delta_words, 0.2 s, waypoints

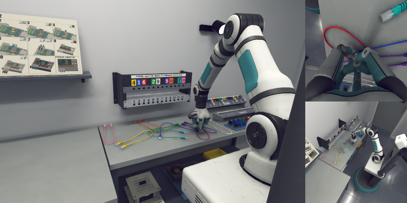R 298 431 887, 8 100 -2, 27 0 96, 12, tips 0 -2 139, -15 4 115, 10 20 138, -6 16 141, 20 7 90. Base. Camera 1308, 0 27 96, 100 -2 0

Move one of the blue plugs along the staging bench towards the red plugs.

R down 5 tipaway 0 close 4t500507492i496502492m499497499r501497496l500499503 B500500500
